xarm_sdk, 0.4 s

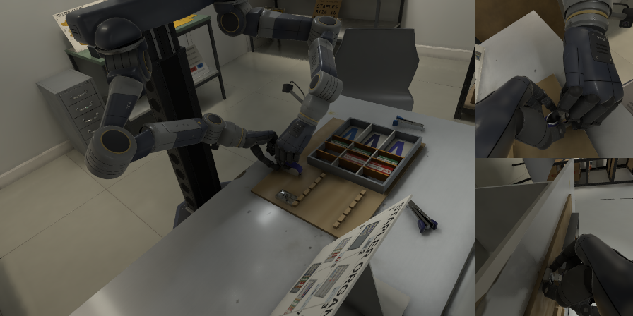R 408 -10 773, 71 4 -71, -1 100 5, 10, tips 14 29 125, 15 63 126, 7 44 67, -10 42 60, -22 41 54. L 434 -10 796, -21 1 -98, 5 100 0, 9, tips 15 -30 124, 15 -63 126, 6 -44 66, -10 -42 59, -22 -41 53. Base. Camera 914 -574 1397, -62 50 -61, 71 69 -16
right.set_servo_cartesian([408.1, -9.7, 772.5, 175.9, 44.9, 177.4])
right.set_gripper_position(86)
right.move_thumb(14.2, 28.6, 124.5)
right.move_index(15.1, 63.1, 125.8)
right.move_middle(6.6, 43.6, 67.4)
right.move_ring(-9.7, 41.8, 59.9)
right.move_little(-21.5, 40.6, 54.2)
left.set_servo_cartesian([434.4, -10.1, 795.8, 180.0, -12.4, 177.4])
left.set_gripper_position(81)
left.move_thumb(15.3, -29.7, 123.9)
left.move_index(15.1, -63.5, 125.7)
left.move_middle(6.2, -44.3, 65.5)
left.move_ring(-9.8, -42.0, 58.8)
left.move_little(-21.6, -40.9, 53.0)
base.move(0.0, 0.0, 0.0)

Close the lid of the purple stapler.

right.set_servo_cartesian([408.5, -10.1, 772.3, 175.8, 44.9, 177.3])
right.set_gripper_position(0)
right.move_thumb(15.5, 32.4, 123.9)
right.move_index(15.4, 58.3, 124.2)
right.move_middle(6.6, 43.7, 67.4)
right.move_ring(-9.8, 41.5, 60.4)
right.move_little(-21.3, 40.6, 54.0)
left.set_servo_cartesian([433.9, -10.1, 795.6, 179.9, -12.5, 177.3])
left.set_gripper_position(0)
left.move_thumb(15.9, -38.6, 121.8)
left.move_index(17.1, -52.4, 123.3)
left.move_middle(6.1, -44.3, 65.6)
left.move_ring(-9.8, -42.5, 57.3)
left.move_little(-20.8, -40.6, 52.1)
base.move(0.0, 0.1, 0.0)
